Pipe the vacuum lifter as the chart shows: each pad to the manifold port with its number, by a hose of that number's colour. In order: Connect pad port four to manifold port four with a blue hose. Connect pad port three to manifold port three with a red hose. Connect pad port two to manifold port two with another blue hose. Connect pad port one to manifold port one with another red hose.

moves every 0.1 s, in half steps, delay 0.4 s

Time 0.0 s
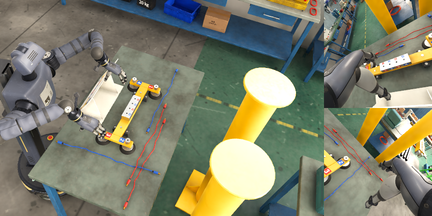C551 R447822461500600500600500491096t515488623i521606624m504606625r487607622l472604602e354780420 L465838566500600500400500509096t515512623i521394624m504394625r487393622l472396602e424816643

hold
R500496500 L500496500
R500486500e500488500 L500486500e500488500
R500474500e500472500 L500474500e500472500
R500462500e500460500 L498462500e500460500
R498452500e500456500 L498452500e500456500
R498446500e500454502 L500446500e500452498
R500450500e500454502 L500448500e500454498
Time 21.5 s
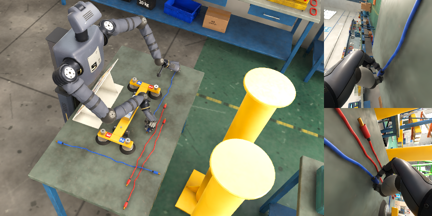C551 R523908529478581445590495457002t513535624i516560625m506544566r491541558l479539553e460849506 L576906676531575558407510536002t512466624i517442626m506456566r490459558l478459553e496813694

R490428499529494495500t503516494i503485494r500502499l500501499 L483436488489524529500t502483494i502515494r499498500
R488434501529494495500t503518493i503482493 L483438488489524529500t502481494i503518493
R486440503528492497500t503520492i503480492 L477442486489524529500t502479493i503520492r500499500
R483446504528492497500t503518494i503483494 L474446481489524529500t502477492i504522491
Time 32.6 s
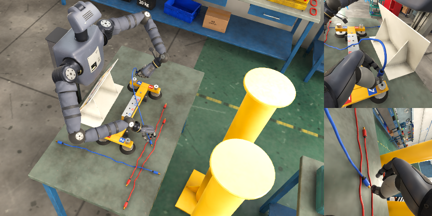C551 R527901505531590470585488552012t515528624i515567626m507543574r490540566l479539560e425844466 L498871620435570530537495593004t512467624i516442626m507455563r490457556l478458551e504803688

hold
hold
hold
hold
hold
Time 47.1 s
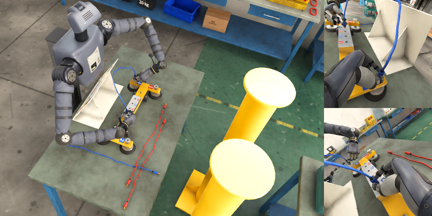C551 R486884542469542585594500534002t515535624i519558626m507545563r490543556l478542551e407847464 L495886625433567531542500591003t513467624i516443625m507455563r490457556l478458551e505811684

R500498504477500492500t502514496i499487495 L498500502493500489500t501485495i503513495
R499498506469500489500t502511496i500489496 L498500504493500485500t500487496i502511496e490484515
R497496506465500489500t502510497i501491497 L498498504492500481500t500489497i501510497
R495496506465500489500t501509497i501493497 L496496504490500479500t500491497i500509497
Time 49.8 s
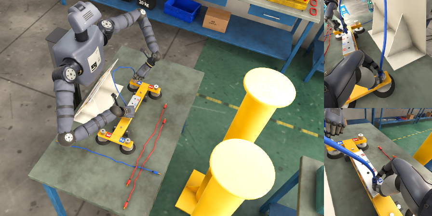C551 R486883543484588545594500534002t514535624i516559625m506544566r490542559l479541554e413836457 L494885626458588520542500591003t512466624i516441626m507456568r490459560l479460555e495804696

R488520503502500496500t510524486i508467478l500500499 L503522506494500501500t506467484i507534481m500499498
R484524500500498496500i507468479m500501499 L501524506494500501500t506464481i508537478r500499499
R482526500500498498500t506488508i498511504m500499511r500498509l501497508 L499526508496500502500t507460477i509540475
R482526500 L501524508t507461478
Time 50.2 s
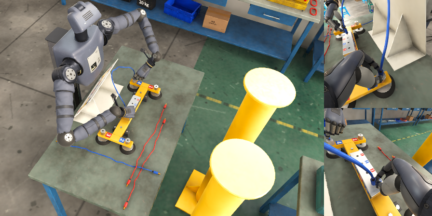C551 R487883542486589544594498534000t510550618i517552623m506544564r490542558l478542552e413836457 L495886626457588519542501591001t513465624i516442625m507456565r490458558l478459553e495804696

R484524502500500500500t507491505i499506502 L501524508498500500500
R490520503t508505498i502484493m500500501r500500501l500501500 L497524506
Rt509512494i504475488m500500497r500500497l500500497
Rt511525483i508463477l501500497
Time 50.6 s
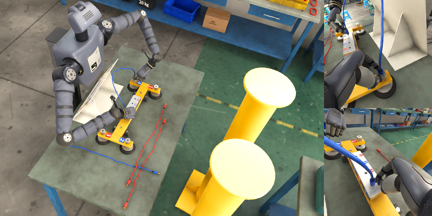C551 R487886542490588546594493534000t508551619i517554624m506544569r490541562l479539556e410837457 L495888626454588515542507591000t515463623i516440625m507455563r490457556l478458551e496806695

Rm500500497r500500497l501501497
R500500500500500500500m500500497r500500497l501501498 L500500500500500500500
R496498500m500500497l500500498
Rt511522486m500500497r500500497l500500498 Lt504471483
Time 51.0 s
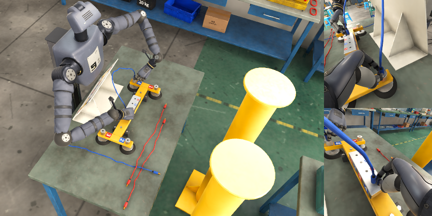C551 R487886542492588547594491533000t509554618i517554624m506544571r490541563l479539557e410837457 L496889626454588514542508590000t518461622i516440625m507455563r490457556l478458551e496806695

Ri506475482m500500497l500500498
Rm500500497r500501497l500501498
Rt506487507i498511504m500497506r500500507l500499506 Li508537476
R490500503497498506500t505487506i499509504m500496504r500500506l500499505 L492500503504500498500t500509505i499496501m500501508r500503507l501502506
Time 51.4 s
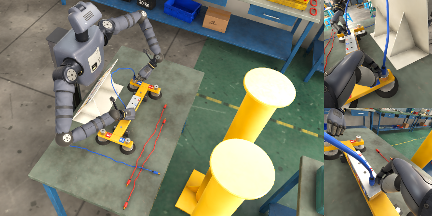C551 R489887542493588547594490533000t509556616i518545621m506546569r490540560l479540554e410837457 L497889625454588513542508590000t516452619i516445624m507455563r490457556l478458551e496807695

R492496501494498516500i500507504m500497501r500500503l500500503 L494498501511500493500t500507505m499501512r500503510l501502508
R496496500494498518500t506489503i500506503m500499499 L494496501513502493500t500519504i499490501m499501506r500501505l500501504
R498498502t505484504i500510503m500500501r500500501l500500501 L498498502508502497500t501521502i499489500m500500502r500500502l500500502
R498500504498498504500t504480503i500514502m500500503r500500502 Lt501519501i499489500m500500502r500500502l500500502
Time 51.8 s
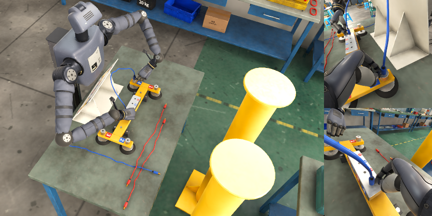C551 R488886542492588547594491533000t508553619i518549622m506545571r490540562l479539556e410837457 L497888625454588514542508591000t515452619i516445624m507455563r490457557l478459552e496806695

Rt502483502i499512501m500500503l500500502 Lt500507500i499495500m500500502r500500502l500500502
Rt502487501m500500502r500500502 Lt500499500i500499500r500500501
Rt501495500i498503499 Lt500497500i500502500
Ri500500499
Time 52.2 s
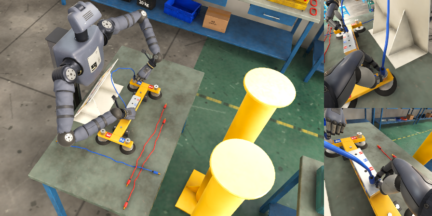C551 R487886542484588544594500534000t512539622i518559626m506543571r490541564l478539558e414836457 L497888626457588520542500591012t515472624i515434625m506456572r490459564l479461558e497806694

Rt500501500i499500499
Ri499500500
hold
hold
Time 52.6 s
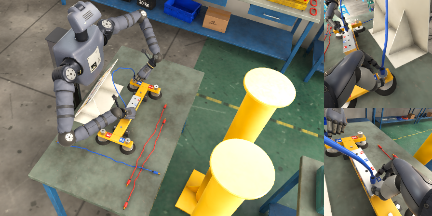C551 R487886542483588544594501535016t514525623i516568626m506543574r490540566l478539559e414836458 L497888626458588520542500591016t515475624i515431625m506456574r490459566l478461560e497806694

Rt501500501
hold
hold
hold
L498500500
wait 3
R496494504
R489490509
R487486511
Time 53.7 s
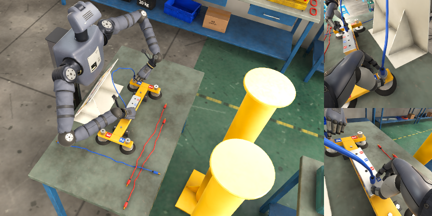C551 R487886542483588544594501535015t515526624i515568626m506543574r490541566l478539559e414836458 L496888626458588520543500591015t515474624i515432625m506456574r490459566l478461560e497806694

R487486511
R493492507
hold
hold
Rt500504500i500494500
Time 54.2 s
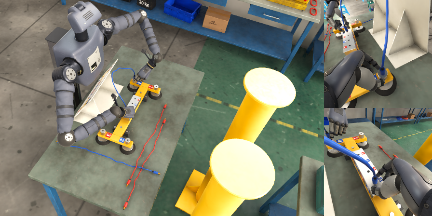C551 R485884543483588544594501535015t515526624i515568626m506543574r490541566l478539559e413836457 L496888626457588520542500591015t515474624i515432625m506456574r490459566l478461560e497806694

Rt500505500
Rt500505500i500493500
Rt500505500i500495500
R498500500t500504500i500498500
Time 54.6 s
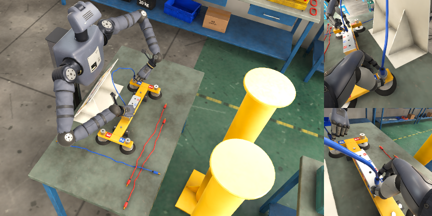C551 R485883544483588544594501535015t515526624i515568626m506543574r490541566l478539559e413836457 L497888626457588520542500591015t515474624i515432625m506456574r490459566l478461560e497806694

R498500500t500504500
Rt500505500
Rt500505500i500499499
Rt501506498i502488497
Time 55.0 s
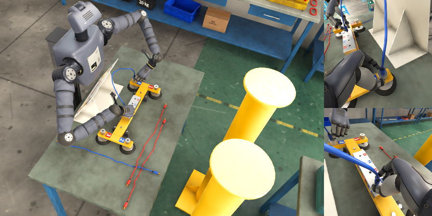C551 R485883544483588544594501535005t515533624i515562627m506543574r490541566l478539559e413836457 L497888626457588520542500591015t515474624i515432625m506456574r490459566l478461560e497806694

Rt502519492i504474490m500500497r500500498l501500498
Rt504532484i507463481r500500497
Rt505536480i504462477m500500497l501501497
Rt506534479i502471479m500500497r500500497
Rt508534479i505470479m500500497r500500497l500500498
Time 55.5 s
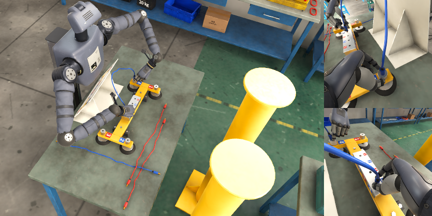C551 R485883544483588544594501535000t515537624i520558626m506544573r490541566l478539559e413836457 L497888626458588520542500591015t515474624i515432625m506456574r490459566l478461560e497806694

Rt509534479m500500497r500500497l500500498
Rm500500497r500500497l500500498
Rt510535479i506470479m500500497l500501498
Rm500500497r500501497l500501498
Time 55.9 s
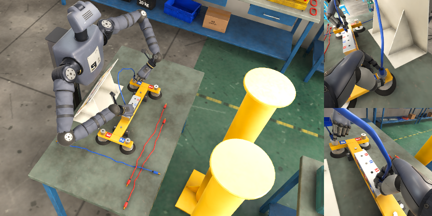C551 R484883545483588544594501535000t511542622i518548622m506544570r490541562l479540556e413837458 L496888626458588520542500591015t515474624i515432625m506456574r490459566l478461560e497806694

Rt510535479m500500497l500501498
Ri506470479l500501498
Rm500501498r499501499
hold
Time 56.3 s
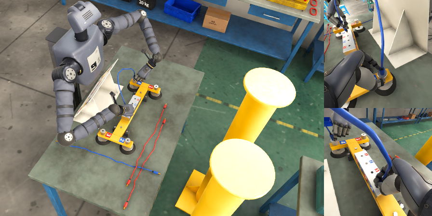C551 R484883545483588544594501535000t511543622i518547622m506544566r490541559l479541553e413837458 L496888626458588520542500591015t515474624i515432625m506456574r490459566l478461560e497806694

Rt511536479r499501499
Rr500501499
Ri505476482
Ri504484488
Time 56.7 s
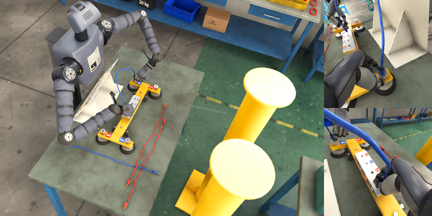C551 R484882545483588544594501535000t510543622i519545621m506545563r490542557l478542551e413837458 L496888626458588520542500591015t515474624i515432625m506456574r490459566l478461560e497806694

hold
hold
hold
hold
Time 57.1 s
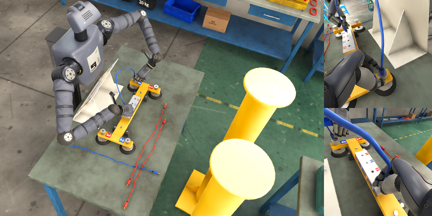C551 R483883545482588544594501535000t510547620i520534616m506545562r490543556l478542551e413836457 L496888626458588520543500591015t515474624i515432625m506456574r490459566l478461560e497806694

hold
hold
hold
hold
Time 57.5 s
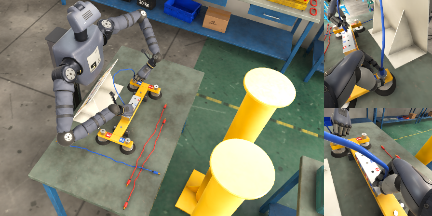C551 R483883545482588543593501535000t510547620i520534616m506545562r490543556l478542551e413836458 L496888626458588520542500591015t515474624i515432625m506456574r490459566l478461560e497806694

hold
Rt510531482
Rt508520490i501495496m500499503r500499502l500499501
Rt506497500i497516506m500498507r500498506l501499503
Rt505481504i495531509m500500508l501498507
Rt506477504i495535509m500501508l500499504
Rt506480504i494539509m500501508r500500502
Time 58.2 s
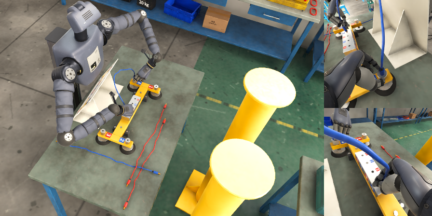C551 R483883545482588543593501536000t510547621i520534616m506545563r490542556l478542551e413836458 L496888626458588520542500591015t515474624i515432625m506456574r490459566l478461560e497806694

Rt506490502i495537506r500500502l500500502
Rt501498501m500500503r500500502
Ri500496500m500499500r500500502
Ri501488500r500500502l500500501
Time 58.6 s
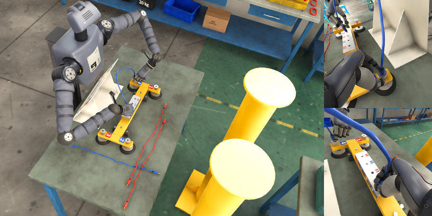C551 R484882545483589543594500535005t513531624i517557623m506544571r490541562l478540556e413836457 L496888626458588520542500591015t515474624i515432625m506456574r490459566l478461560e497806694

R500498500i501489500
R500500498i501494500
Rr500500501l501499501
hold
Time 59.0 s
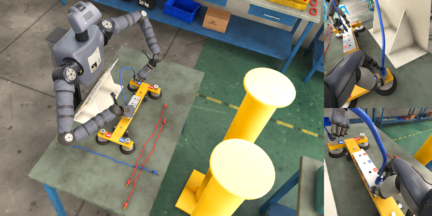C551 R485883544483588544594501535020t515526625i514576626m506544575r490541564l478540558e413836457 L497888626457588520543500591015t515474624i515432625m506456574r490459566l478461560e497806694

hold
R504500498
R511500495500502498500
hold
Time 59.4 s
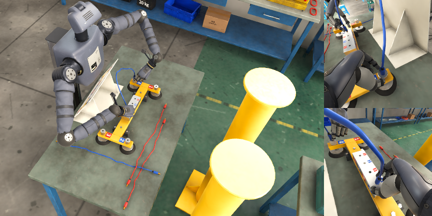C551 R485883544483588544594501535015t515526625i515568626m506544574r490540566l479539560e413836457 L497888626457588520542500591015t515474624i515432625m506456574r490459566l478461560e497806694

hold
hold
hold
Rt500506500i500494500
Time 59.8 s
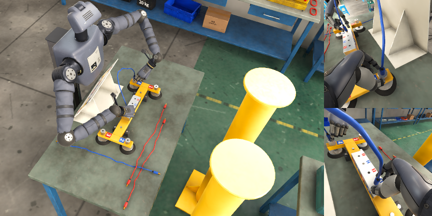C551 R486883543484589544594500534015t515526625i515568626m506544574r490540566l479539560e413836457 L497888626458588520542500591015t515474624i515432625m506456574r490459566l478461560e497806694

hold
Rt500506500i500494500
Rt500506500i500494500
Rt500506500i501494500
Rt500503499i500497499
Rt502518493i503482493m500500498r500500498l500501498
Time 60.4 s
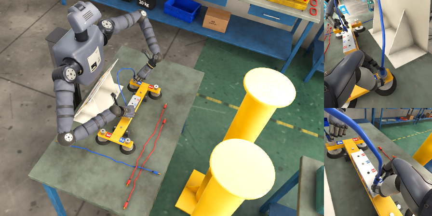C551 R486883543484589544594500534007t515531625i516562626m506544574r490540566l479539560e413836457 L497888626458588520542500591015t515474624i515432625m506456574r490459566l478461560e497806694

Rt504533484i506468483m500500497r500500497l500500497
Rt506543475i509460474m500500497r500500497l501500497
R500498500t506541476m500500497r500500497l501500497
Rt505539479i508462477m500500497r500500497
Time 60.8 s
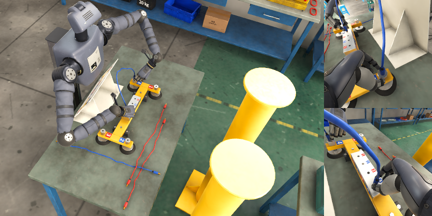C551 R486883543484589544594500534003t515534625i516560626m506544574r490540566l479539559e413836457 L496888626458588520542500591015t515474624i515432625m506456574r490459566l478461560e497806694

Rt503531485i506468483m500500497r500500497l500500498
Rt502523491i505474489m500500497r500500497l500500498
Rt502519493i504478492m500500497l500501498
Rm500500497r500501497l500501498
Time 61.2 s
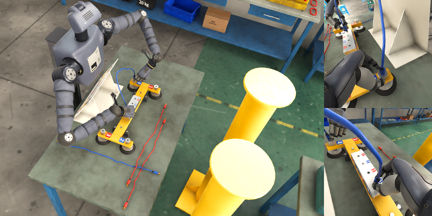C551 R486883543484589544594500534001t516536624i516560625m506544570r490540562l479539555e413836457 L496888626458588520542500591015t515474624i515432625m506456574r490459566l478461560e497806694

Rt502520492m500500497l500501498
Rt505524490i496478489m500500497
Rt508528488i495478487m500501498r499501499l500501499
R504500498500500500500t508530486i499475485m500501498
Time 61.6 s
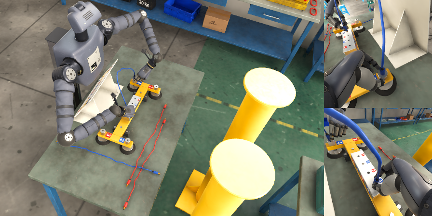C551 R486883543484589544594500534001t515535624i522558626m506544567r490540559l479540553e413836457 L496888626458588520542500591015t515474624i515432625m506456574r490459566l478461560e497806694

Rt506531484i503474484r500501499
Rt505532482i505474483r500502499 L503500494
Rt506535478i506471479
hold
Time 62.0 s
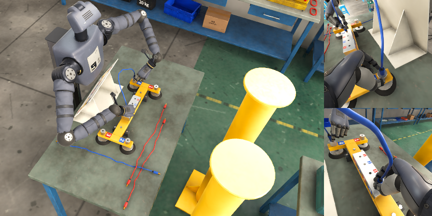C551 R485882545484588544594500535000t515541623i518549623m506545563r490542557l478541551e413836458 L496888626458588520542500591015t515474624i515432625m506456574r490459566l478461560e497806694

Rt506537478i506469479
hold
hold
Ri507469478
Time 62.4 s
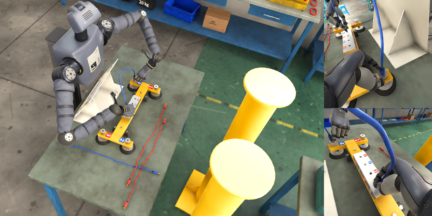C551 R485882545484588544594500535000t515541622i518549622m506545562r490543556l478541551e413837458 L496888626458588520542500591015t515474624i515432625m506456574r490459566l478461560e497806694

hold
hold
Rt503523490i503481490
Rt500502499i500498499
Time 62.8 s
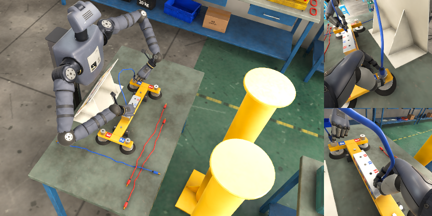C551 R485882545484588544594500535000t514541623i518548622m506545562r490543556l478541551e413837458 L496888626458588520542500591015t515474624i515432625m506456574r490459566l478461560e497806694

Rt500499500i500501500
Rt500498500i500503500
Rt500498499i500504500
Rt500493500i499510501m500500502r500499502l500499502
Rt500489500i497518502m500499507r500498503l500499503
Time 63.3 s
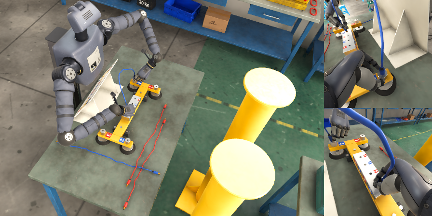C551 R485882545484588544594500535000t514539623i518549623m506545562r490543556l478541551e413837458 L496888626458588520542500591015t515474624i515432625m506456574r490459566l478461560e497806694

Rt501491501i497521503m500498507r500498506
Ri496519502m500499507r500500504l501499505
Ri498503501m500500505r500499503
Ri500496500m500500504r500500502l501499504
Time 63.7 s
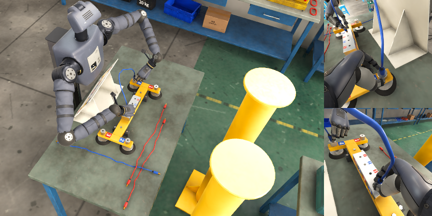C551 R485882545484588544594500535001t514533623i518554623m506545564r490543557l478541552e413836458 L496888626458588520542500591015t515474624i515432625m506456574r490459566l478461560e497806694

Ri501494500r500500502l500500502
Rr500500502l500500502
Rr500500502
hold
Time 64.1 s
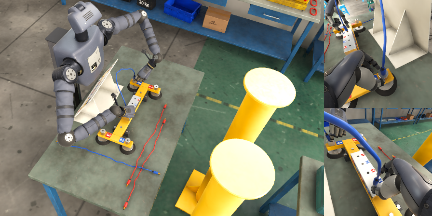C551 R486883543484588544594500534017t515526624i514574625m507543572r490541562l479539557e413836457 L497888625457588520543500591015t515474624i515432625m506456574r490459566l478461560e497806694

Rr500499501
Rr500499501
hold
hold
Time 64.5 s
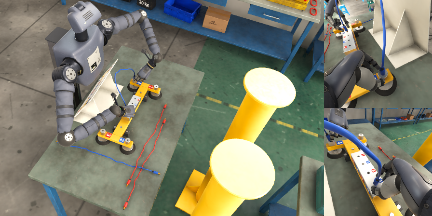C551 R486883543484588544594500534015t515526624i515568625m507543574r490541565l479539560e413836457 L497888625458588520542500591015t515474624i515432625m506456574r490459566l478461560e497806694

hold
R500498498t500501500i500497500
Rt500504500i500495500
Ri500495500
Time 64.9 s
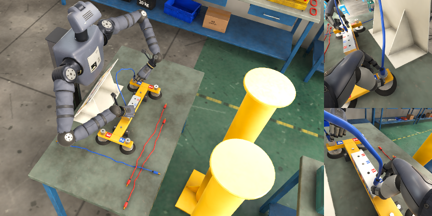C551 R486883543484588544594500534015t515526624i515568625m507543574r490540566l479539560e413836457 L497888625458588520542500591015t515474624i515432625m506456574r490459566l478461560e497806694

Ri500494500
Rt500503501i501494500
Ri501494500
Rt499504500i500498500
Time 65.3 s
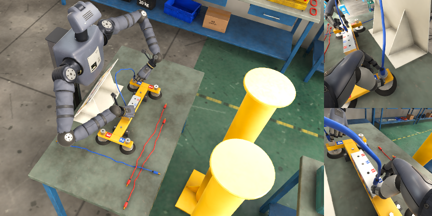C551 R486882543484588544594500534010t515529624i515564626m507543574r490540566l479539560e413836457 L497888625458588520542500591015t515474624i515432625m506456574r490459566l478461560e497806694

Rt500503499i500496499
R500500500t501510497i502490497m500500499r500500498l500500498
Rt502516494i503483493m500500497r500500497l501500497
Rt502519493i503481492r500500497
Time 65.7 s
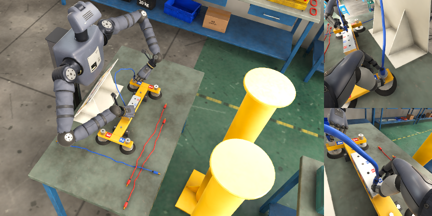C551 R486882543484588544594500534006t515531625i516560626m507543574r490540566l479539560e413836457 L497888625458588520542500591015t515474624i515432625m506456574r490459566l478461560e497806694

Ri503481492m500500497r500500497l501501497
Rm500500497r500500497
Rm500500497r500500497l500500498
Rm500500497r500500497l500500498
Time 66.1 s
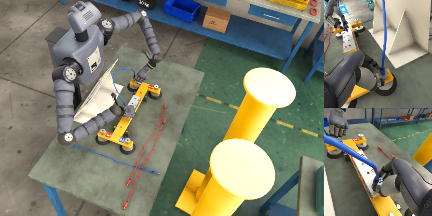C551 R486882543484588544594500534003t515533624i516558625m507543572r490540563l479539557e413836457 L497888625457588520542500591015t515474624i515432625m506456574r490459566l478461560e497806694

hold
Rm500500497r500501497l500501498
hold
Rm500500497l500501498
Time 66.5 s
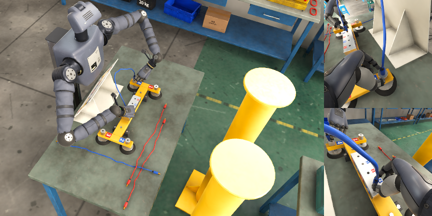C551 R486882543484588544594500534003t515533624i517558625m507543568r490540560l479540554e413836457 L497888625458588520542500591015t515474624i515432625m506456574r490459566l478461560e497806694

Rt503520493i503479491m500501498r499501499
R500500500t503522492i503478490m500501498l500501499
R500504500m500501499r500502499
R498506500
R498508498500500498500t503523492
R498508498
